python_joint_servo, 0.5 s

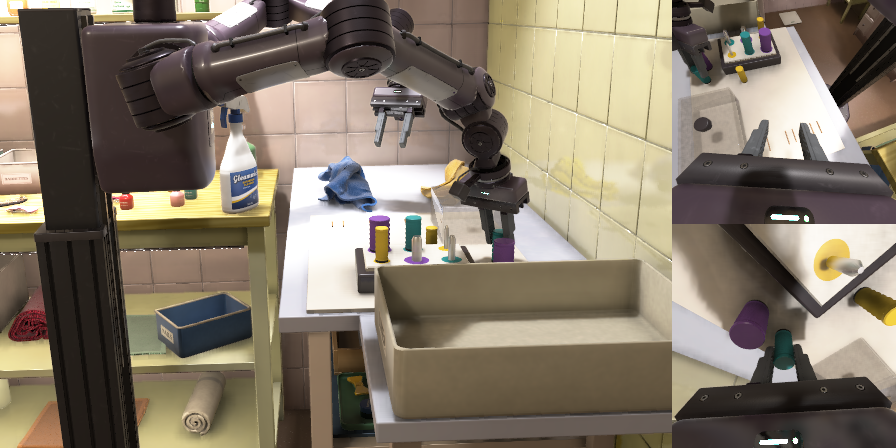R joints 107 23 -125 76 -48 17 109, 640 -112 53, 24 20 -95, -65 76 0, 27. L joints 125 41 -134 84 -57 67 -158, 500 179 186, -31 -58 -75, -88 48 0, 43. Torso joints 667. Base. Camera 185 -1326 457, 12 95 -28, 99 -13 -2
right.servo_j([1.872, 0.402, -2.184, 1.331, -0.830, 0.290, 1.900])
right.gripper.move(0.027)
left.servo_j([2.179, 0.707, -2.330, 1.469, -0.999, 1.177, -2.763])
left.gripper.move(0.043)
torso.move(0.667)
base.move(0.000, 0.000, 0.000)

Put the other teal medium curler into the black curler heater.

right.servo_j([1.993, 0.412, -2.176, 1.365, -0.898, 0.369, 1.918])
right.gripper.move(0.021)
left.servo_j([2.182, 0.707, -2.331, 1.471, -1.001, 1.178, -2.763])
